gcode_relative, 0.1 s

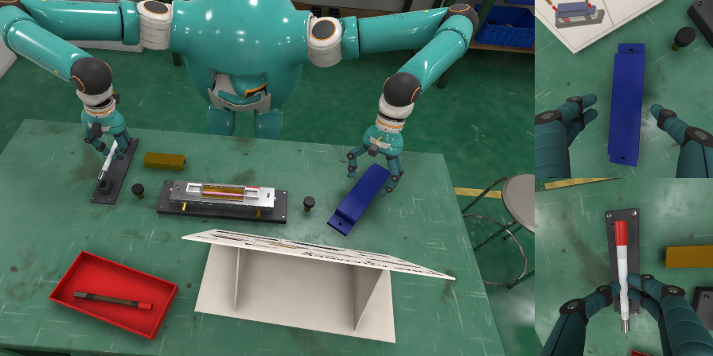R 433 -290 77, 0 -15 -99, 0 99 -15, 7, tips 0 -12 145, 12 12 147, -12 11 147. L 458 357 77, 33 -5 -94, -55 -82 -15, 74, tips 0 46 145, 12 -45 147, -12 -45 147. Base. Camera 971 96 757, -59 1 -81, -6 100 6

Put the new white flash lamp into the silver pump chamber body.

T1 G91 G1 X4.7 Y17.8 Z11.6 A0.4 B-0.4 C-3.3 S0.0
T2 G91 G1 X0.0 Y0.0 Z0.0 A0.0 B0.0 C0.0 S74.6
